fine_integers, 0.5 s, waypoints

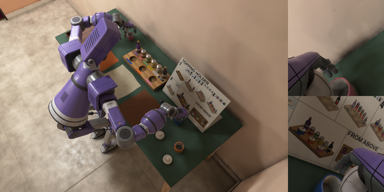R 414 -514 61, 0 -1 -100, 95 -30 1, 81, tips 15 -1 124, 24 95 125, 6 95 125, -10 40 66. L 611 319 59, 0 0 -100, -100 0 0, 85, tips 15 3 124, 24 -97 126, 7 -97 125, -10 -40 66. Base. Camera -140 -892 1367, 31 42 -85, 80 -60 -1
41389,-51433,6143,25271,18551,0,8114,1493,-133,12426,2403,9480,12536,636,9482,12541,-994,4034,6581,61052,31946,5877,-22222,22167,55,8516,1469,343,12447,2384,-9669,12565,657,-9677,12494,-981,-4030,6593,0,0,0

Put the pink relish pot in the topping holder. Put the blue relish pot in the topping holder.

41402,-51417,4895,25274,18550,-9,7731,1493,167,12426,2403,9180,12536,636,9182,12541,-992,4034,6590,61051,31913,4816,-22217,22172,50,8230,1469,143,12447,2384,-9469,12565,657,-9377,12494,-983,-4033,6519,-17,-8,0
